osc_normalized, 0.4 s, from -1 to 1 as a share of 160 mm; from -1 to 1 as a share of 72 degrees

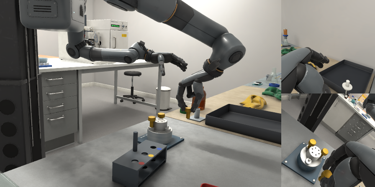R 535 -213 131, -1 0 -100, -74 67 0, 16, tips 17 32 123, 25 63 124, 6 65 125, -14 42 56. L 542 152 216, 43 -64 -64, -90 -29 -32, 96, tips 17 13 122, 29 -106 123, 6 -107 125, -18 -107 121. Base. Camera 341 -971 337, 4 98 -21, 100 -3 4

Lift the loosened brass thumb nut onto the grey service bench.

[0.196, 0.014, -0.054, 0.000, -0.001, -0.631, 0.96, -0.007, -0.074, 0.025, 0.006, 0.032, 0.010, 0.000, 0.033, 0.008, 0.000, 0.007, -0.002, 0.000, 0.000, 0.000, 0.000, 0.000, 0.000, -1.00, 0.000, 0.000, 0.000, 0.000, 0.000, 0.000, 0.000, 0.000, 0.000, 0.000, 0.000, 0.000, 0.000, 0.000, 0.000]
